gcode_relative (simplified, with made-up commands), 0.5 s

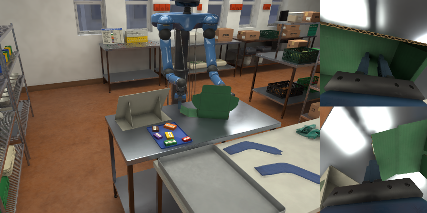R 522 -156 46, -1 -2 -100, 29 96 -2, 0. L 602 178 15, 1 0 -100, 28 96 1, 27. Base. Camera 2341 -631 927, -89 15 -42, 16 99 2

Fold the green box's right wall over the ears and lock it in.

T1 G91 G1 X9.8 Y30.8 Z12.7 A15.1 B-4.4 C-0.8 S0.2
T2 G91 G1 X0.0 Y0.0 Z0.0 A0.0 B0.0 C0.0 S27.7
M100 (base) -0.1 0.0 0.0
